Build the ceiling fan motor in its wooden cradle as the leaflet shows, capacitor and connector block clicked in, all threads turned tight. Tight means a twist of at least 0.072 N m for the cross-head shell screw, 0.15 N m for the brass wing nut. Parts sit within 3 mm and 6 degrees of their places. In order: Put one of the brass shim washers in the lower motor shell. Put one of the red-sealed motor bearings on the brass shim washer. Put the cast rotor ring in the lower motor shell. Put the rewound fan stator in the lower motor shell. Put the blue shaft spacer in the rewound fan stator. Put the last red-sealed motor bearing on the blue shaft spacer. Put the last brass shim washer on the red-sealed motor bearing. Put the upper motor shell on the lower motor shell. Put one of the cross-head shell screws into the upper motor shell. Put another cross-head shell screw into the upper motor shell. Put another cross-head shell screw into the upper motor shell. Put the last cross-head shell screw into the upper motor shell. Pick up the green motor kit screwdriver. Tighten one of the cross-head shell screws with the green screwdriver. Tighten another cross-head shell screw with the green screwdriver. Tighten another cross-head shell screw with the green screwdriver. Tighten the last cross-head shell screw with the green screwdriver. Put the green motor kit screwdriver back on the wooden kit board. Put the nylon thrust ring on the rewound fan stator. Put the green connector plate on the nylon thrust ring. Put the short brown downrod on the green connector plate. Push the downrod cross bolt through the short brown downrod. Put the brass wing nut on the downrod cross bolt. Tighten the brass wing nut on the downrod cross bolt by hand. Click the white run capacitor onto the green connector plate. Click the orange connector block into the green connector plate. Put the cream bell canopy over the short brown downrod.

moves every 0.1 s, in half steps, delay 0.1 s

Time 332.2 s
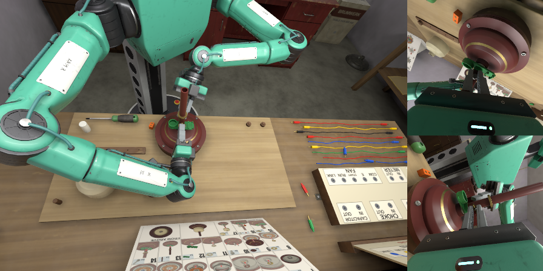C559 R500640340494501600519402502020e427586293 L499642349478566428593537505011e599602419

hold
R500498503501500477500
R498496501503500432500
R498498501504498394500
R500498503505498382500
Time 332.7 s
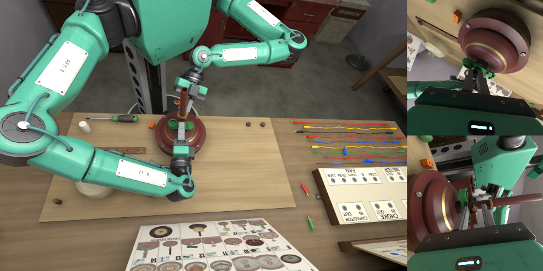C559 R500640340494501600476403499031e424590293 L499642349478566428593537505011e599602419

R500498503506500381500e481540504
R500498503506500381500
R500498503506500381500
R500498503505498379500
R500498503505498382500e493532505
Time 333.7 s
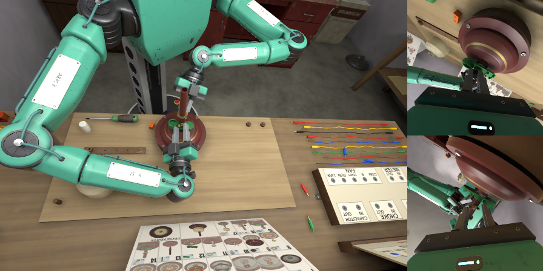C559 R500640340494501600439579496031e415610297 L499642349478566428593537505011e599602419

R500498503504500404477
R500498503503500449500
hold
hold
hold
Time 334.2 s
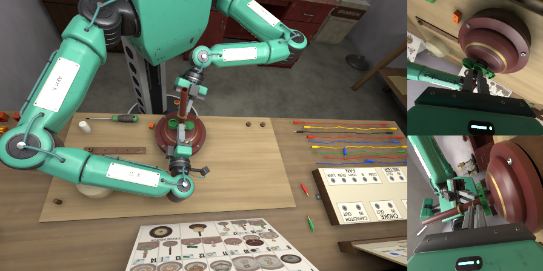C559 R500640340494500600479598499007e414613298 L499642349478566428593537505011e599602419

hold
R501498504498500521500
R501498504495500569500
R501498502494502607500
R501498502494502617500e515464490
R500500503494500619500
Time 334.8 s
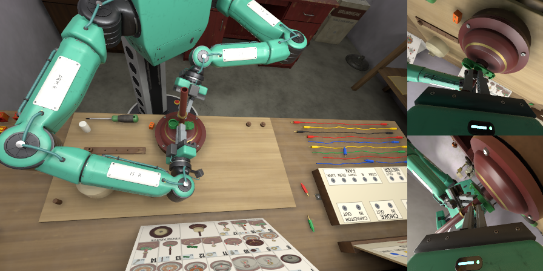C559 R500640340494500600439579496007e415610297 L499642349478566428593537506011e599602419

R500500503492500621500
R500500503492500621500
R498500501493500622500e517466493
R498500501494502619500
R500498503494500619500e524458493
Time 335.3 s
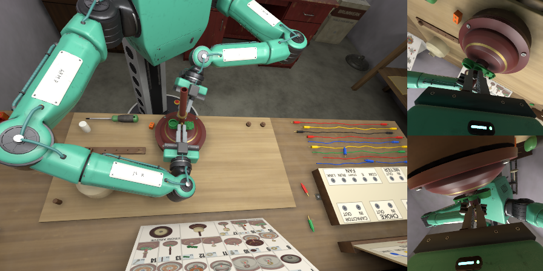C559 R500640340494500600405468494007e419599295 L499642349477566428593537505011e599602419

R498498504495500621500
R500498503494500619500
R500498503494500619500
R501496504494500619500
R501498504495500597500e530464498
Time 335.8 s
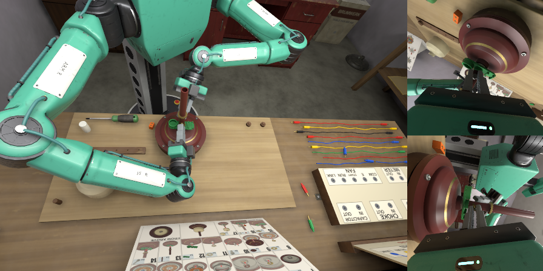C559 R500640340494500600488401500007e426588293 L499642349477566428593537505011e599602419

R500498503497500551500
hold
hold
hold
hold
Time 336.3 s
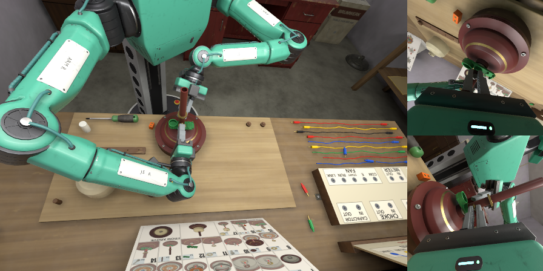C559 R500640340494501600521402502007e428585293 L499642349478566428593537505011e599602419

R500498503500500500524
hold
hold
hold
R501498504501500494500
R500498503502500454500
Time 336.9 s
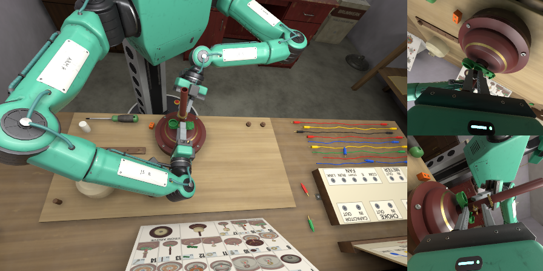C559 R500640340494500600521402502031e427585293 L499642349478566428593537505011e599602419

R500498503504500409500
R500498500505498386500
R500498500503498380500
R500498503505500382500e481534504
R500498503506500381500
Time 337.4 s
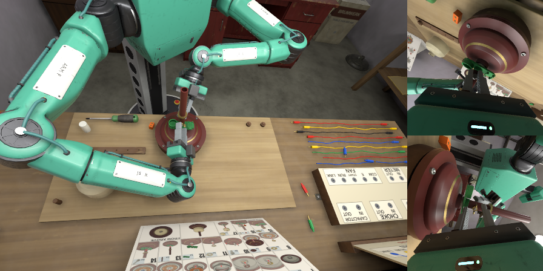C559 R500640340494501600436423497031e421595294 L499642349478566428593537505011e599602419

R500498503506500381500
R500498503505498379500
R500498503505498382500
R500498503506500381500e492530506
R500498503506500381500
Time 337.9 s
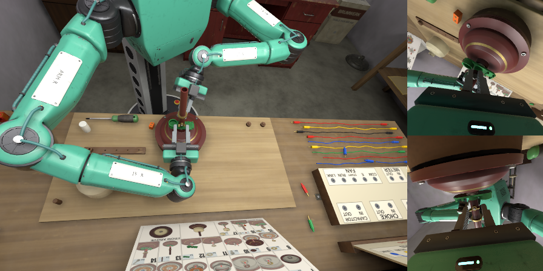C559 R500640340494501600403524494031e417605296 L499642349478566428593537505011e599602419

R500498503506498381500
R500498503506498381500
R500498503505500386478
R500498503503500427500
R501498504502500472500
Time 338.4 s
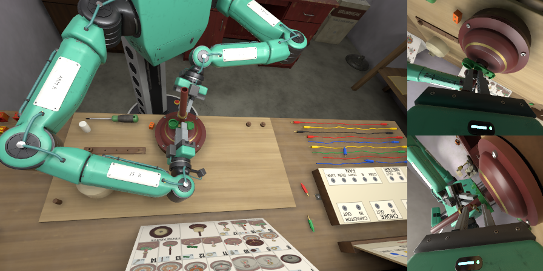C559 R500640340494501600474596498016e414613298 L499642349478566428593537505011e599602419

R501498504501500494500
R500500503499500506500
R500498503498500546500
R500498503496502591500e513472491
R500498503493502615500
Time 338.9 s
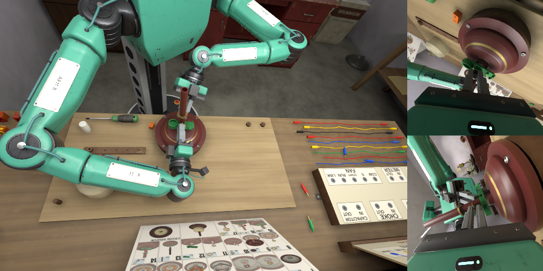C559 R500640340494500600458591498008e415611297 L499642349478566428593537506011e599602419

R500498503493500622500
R500500503493500622500
R500500503494500619500e520464491
R500500503492500621500
R500500503493500618500
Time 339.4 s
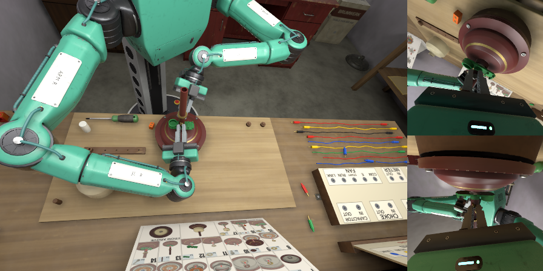C559 R500640340494500600400501494008e418601295 L499642349477566428593537505011e599602419

R497500502494500619500
R497500502495500621500e523462494
R500498503493500622500
R500498503494500619500
R500498503494500619500
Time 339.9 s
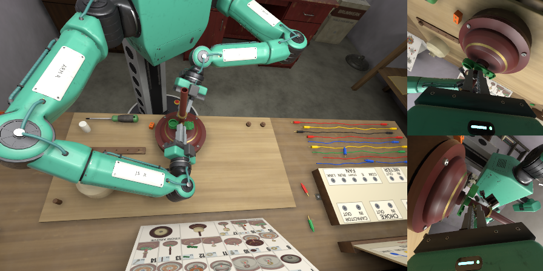C559 R500640340494501600455411498008e423591294 L499642349477566428593538505011e599602419

R500498503495500614523e535456497 Le501502502
R499498506495500577500
R500498507497500524500
R499498506501500460500
R500498503506498408500 L499498506
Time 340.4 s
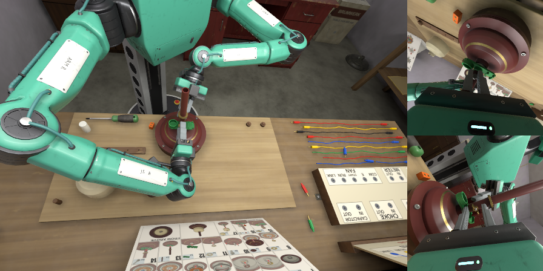C559 R500640340494501600516401502031e426586293 L499642349478566428593537505011e599602419

R498498501506498383500
R500498503505500382500
R500498503505500379500
R500498503505498379500e488534504
R500498503505498379500
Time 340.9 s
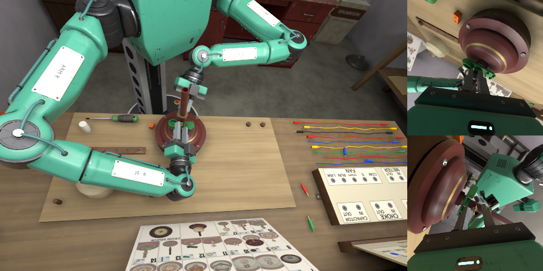C559 R500640340494501600421439496031e420597294 L499642350478566428593537505011e599602419

R500498503506500381500
R500498503506500381500
R500498503505500379500
R500498503505498379500
R500498503506498381500e497530507
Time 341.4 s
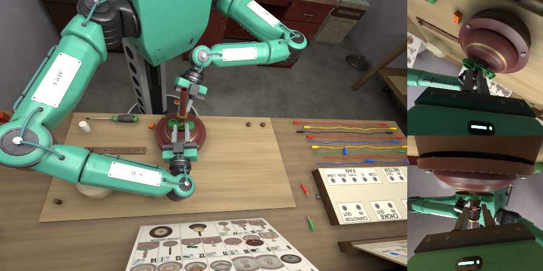C559 R500640340494501600411545494031e416608296 L499642350477566428593537505011e599602419

R500498503506498381500
R500498503505500386469
R500498503504500426500
R500498503501500470500
hold
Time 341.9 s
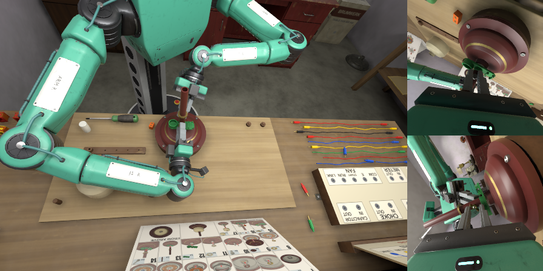C559 R500640340494500600479598498005e414613298 L499642350478566428593537506011e599602419

hold
R501500504
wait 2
R501500504499500533500
R501500504496500564500
R501500504494500578500
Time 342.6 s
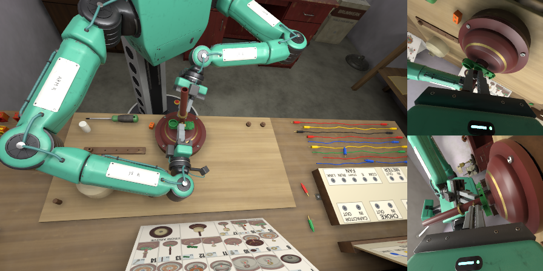C559 R500640340494500600465594498004e414612298 L499642350478566428593537506011e599602419

R501502504493500581500
R501502504496502581500e511474492
R501502504495502579500
R498502504492500579500
R498502504493498581500
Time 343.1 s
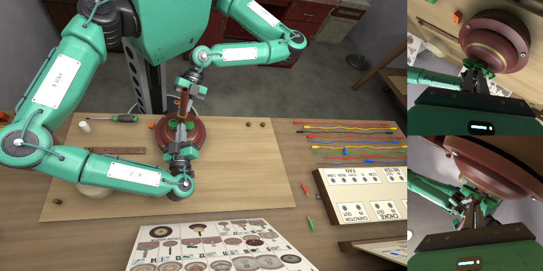C559 R500639340495500600413549495004e416606296 L499642350477566428593538505011e599602419

R498504504496500581500
R498504504495500579500
R498504504493500581500
R498504504494498582500e520472493
R496502505494498582500
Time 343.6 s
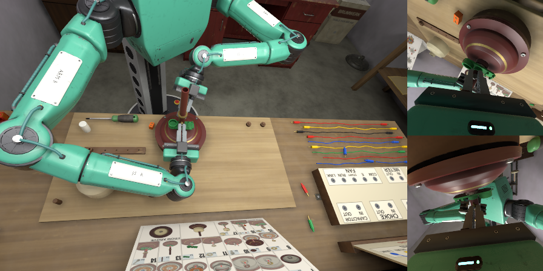C559 R501639340495500600402480495004e419600295 L499642350477566428592538505011e599602419

R495502503494498582500
R495502503494498582500
R495502503494498582500
R495502503494500582500
R495502503495500579500e519470496
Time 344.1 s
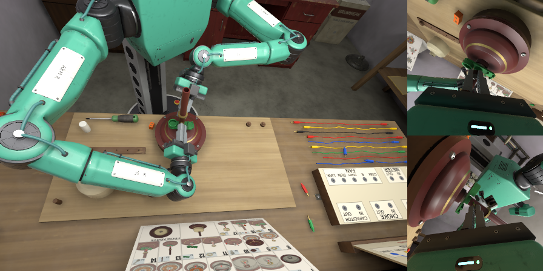C559 R501640340495500600439421497004e422594294 L499642350477566428592538505011e599603419

R495502503497498561500
R495500503497498541500
R495500503497498534500
R495500503499498533500
R495500503499498533500
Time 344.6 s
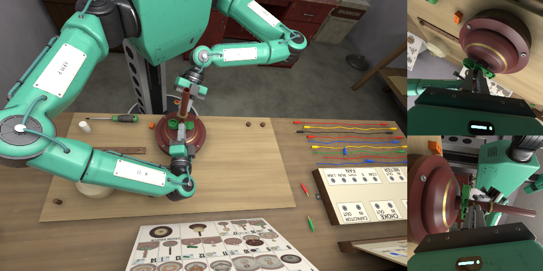C559 R501640340495500600476403499005e424590293 L499642350477565428592538505011e599603419

R495500503499498533500
R495500503499498533500
R495500503497498531500
R495500503497498531500
R495500503497498531500
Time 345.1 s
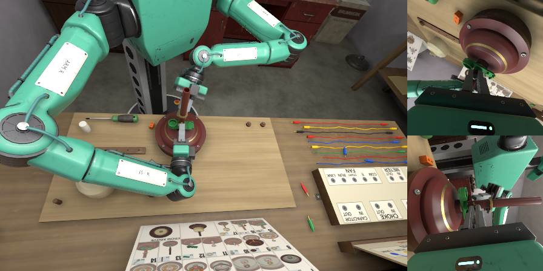C559 R501640340495500600499400500004e426588293 L499642350477565428592538505011e599603419

R495500503499498533500
R496500505497498531500
R496500505498498521500
hold
hold
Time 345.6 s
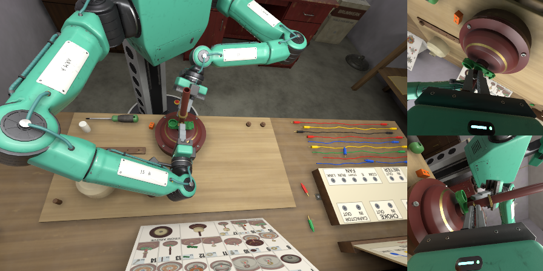C559 R501640340494501600518402502005e427586293 L499642350477565428592538505011e599603419

R500498503500500500500
hold
hold
hold
R498498504500500503527
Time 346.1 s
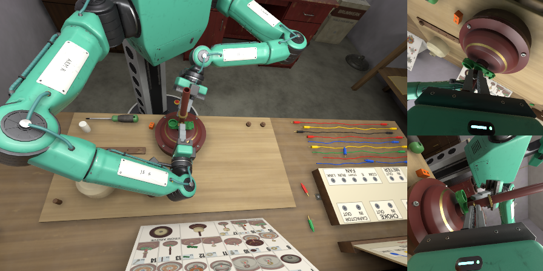C559 R501640340494501600517401501004e427586293 L499642350477566428592538505011e599603419

R496498505499500506500
R496498505499500508500
hold
R500500503501500484500
R500500503504498436500
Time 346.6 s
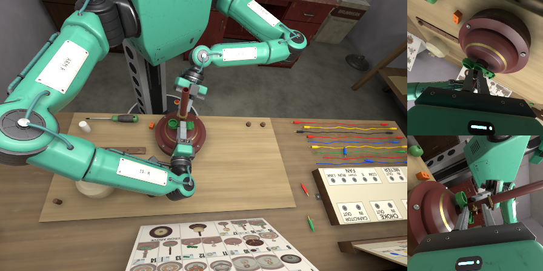C559 R500640341494501600516401502031e426586293 L499642350478566428593537505011e599602419

R498498501505498399500
R500498500505500382500
R501498502506500381500
R500498503505498379500e488536504
R500498503505500382500
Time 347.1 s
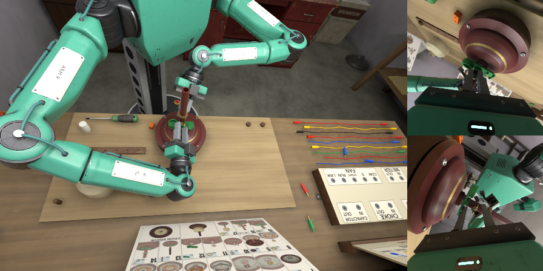C559 R500640340494501600423437495031e420597294 L499642350478566428593537505011e599602419

R500498503505500379500
R500498503506498381500
R500498503506498381500
R500498503506500381500
R500498503505500382500e493530507
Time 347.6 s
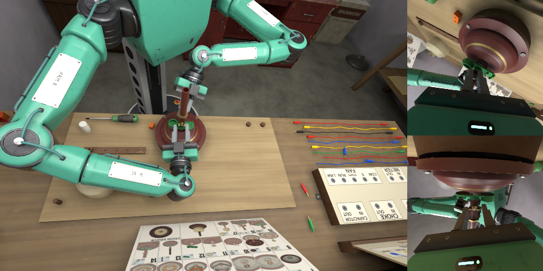C559 R500640340494500600410543494031e416607296 L499642350478566428593537505011e599602419

R500498503506498381500
R500498503506498381500
R500500503505500396469
R500498503502500444500
R501498504
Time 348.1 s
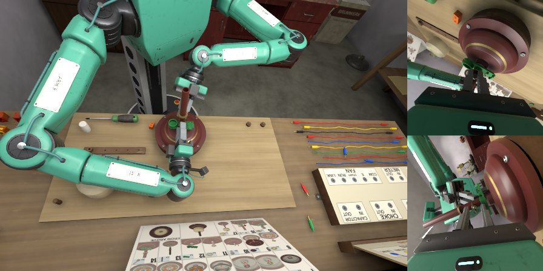C559 R500640340494500600479598498007e414614298 L499642350478566428593537505011e599602419

hold
hold
hold
hold
hold
R501500504496502530500
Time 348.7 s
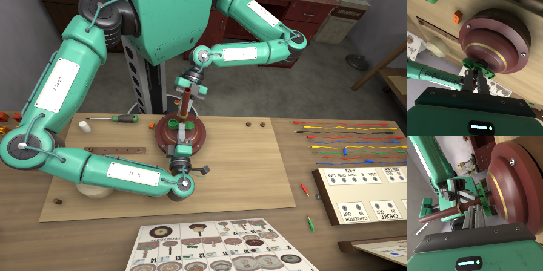C559 R500640340494500600481598499004e414615298 L499642350477566428592538505011e599602419

R501500504496502557500e507480493
R501500504497500568500
R501500504495500569500
R498502504494500571500
R498502504495502569500
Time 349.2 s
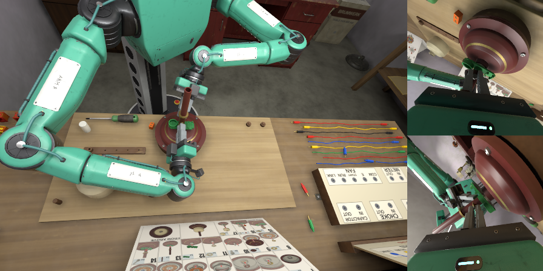C559 R500639340494500600439579496005e415610297 L499642350477566428592538505011e599603419

R498502504496502571500
R498502504494500568500
R498502504495500545500
R498504504496500522500
hold
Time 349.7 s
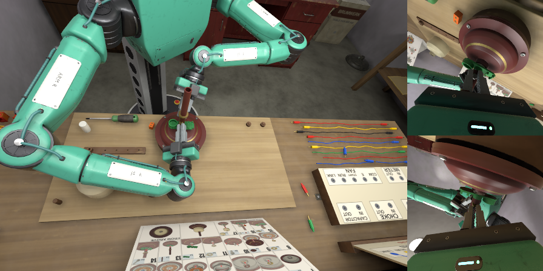C559 R500639340494500600410544495005e416607296 L499642350477565428592538505011e599603419

hold
R498504504496500532500e509486496
R498504504495500552500
R498502504496498542500
hold
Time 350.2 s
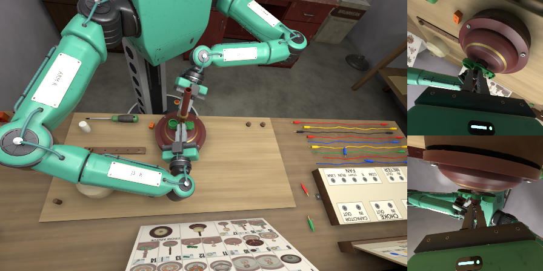C559 R501639340494500600403526495009e417605296 L499642350477566428592538505011e599603419

hold
hold
R496502505498500536500
R496502505496500557500
R498502504495500545500
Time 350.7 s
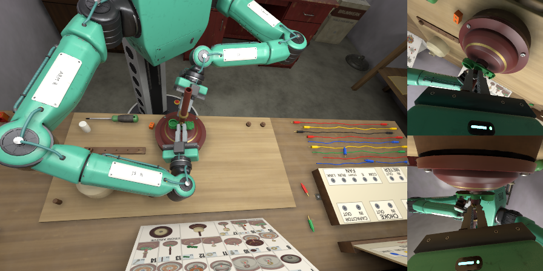C559 R501639340494500600401512494012e417604295 L499642350477566428592538505011e599603419

R498502504497500524500
hold
hold
R498504504500498510517
hold
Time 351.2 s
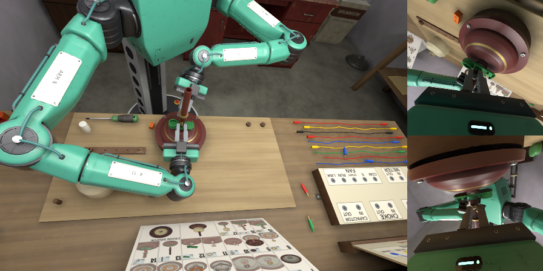C559 R501639340494500600400500494014e417603295 L499642350477566428592538505011e599603419

hold
hold
R500498497 L501498502500500500515
R500498486498500501500
R501494477500500476500 L505488514
